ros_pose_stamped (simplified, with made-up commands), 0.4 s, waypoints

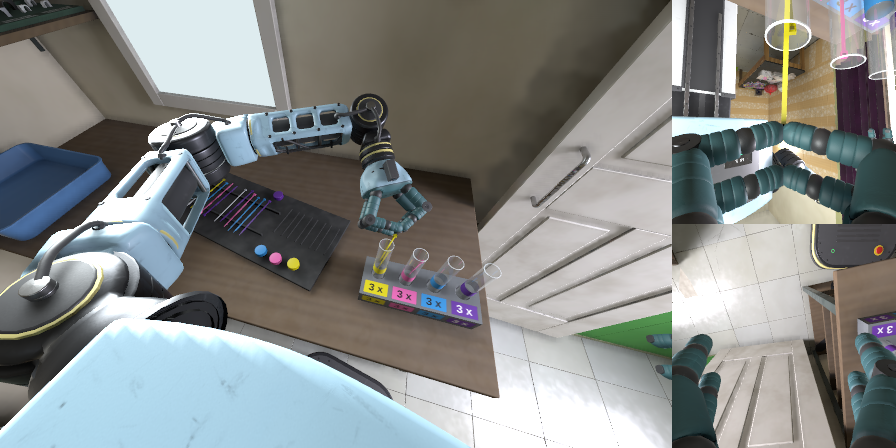R 327 -385 250, 0 0 -100, 0 100 0, 112, tips 19 -66 131, 19 66 131, -19 66 131, -19 -66 131. L 354 26 243, -66 -59 -48, 66 -75 2, 0, tips 19 6 109, 19 -7 110, -19 -6 108, -19 5 108. Base. Head 26 53. Camera 119 32 566, 53 26 -80, 44 -90 0
right_pose: {position: {x: 0.3271, y: -0.3849, z: 0.2503}, orientation: {x: 0.000, y: -1.000, z: -0.001, w: 0.001}}
right_gripper: {position: 0.1117}
right_thumb: {thumb_x: 0.0186, thumb_y: -0.0658, thumb_z: 0.1312}
right_index: {index_x: 0.0186, index_y: 0.0657, index_z: 0.1312}
right_middle: {middle_x: -0.0186, middle_y: 0.0657, middle_z: 0.1312}
right_ring: {ring_x: -0.0186, ring_y: -0.0657, ring_z: 0.1312}
left_pose: {position: {x: 0.3537, y: 0.0256, z: 0.2434}, orientation: {x: 0.805, y: 0.299, z: -0.477, w: 0.187}}
left_gripper: {position: 0.0000}
left_thumb: {thumb_x: 0.0186, thumb_y: 0.0060, thumb_z: 0.1091}
left_index: {index_x: 0.0186, index_y: -0.0070, index_z: 0.1096}
left_middle: {middle_x: -0.0186, middle_y: -0.0058, middle_z: 0.1084}
left_ring: {ring_x: -0.0186, ring_y: 0.0051, ring_z: 0.1085}
base: {forward: 0.0000, left: 0.0000, turn_left: 0.000}
head: {pan: 0.454, tilt: 0.933}

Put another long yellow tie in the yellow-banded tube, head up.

right_pose: {position: {x: 0.3272, y: -0.3854, z: 0.2505}, orientation: {x: 0.000, y: -1.000, z: 0.000, w: 0.001}}
left_pose: {position: {x: 0.3616, y: 0.0344, z: 0.1954}, orientation: {x: 0.810, y: 0.290, z: -0.469, w: 0.202}}
left_thumb: {thumb_x: 0.0186, thumb_y: 0.0005, thumb_z: 0.1053}
left_index: {index_x: 0.0186, index_y: 0.0019, index_z: 0.1027}
left_middle: {middle_x: -0.0186, middle_y: 0.0009, middle_z: 0.1032}
left_ring: {ring_x: -0.0186, ring_y: -0.0022, ring_z: 0.1034}
base: {forward: 0.0000, left: -0.0002, turn_left: 0.000}
